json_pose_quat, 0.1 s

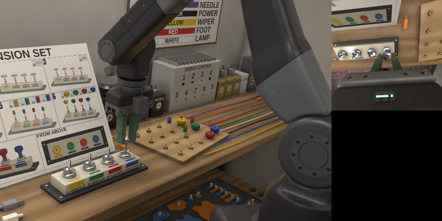R 425 254 87, 0 0 -100, 53 -85 0, 26. Base. Camera -448 431 492, 90 -28 -34, -25 -96 11
{"arm": {"position": [0.425, 0.254, 0.087], "rotation": [0.000, 0.960, 0.278, -0.001], "gripper": 0.026}, "base": [0.000, 0.000, 0.000]}

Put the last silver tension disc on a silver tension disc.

{"arm": {"position": [0.426, 0.254, 0.083], "gripper": 0.014}}
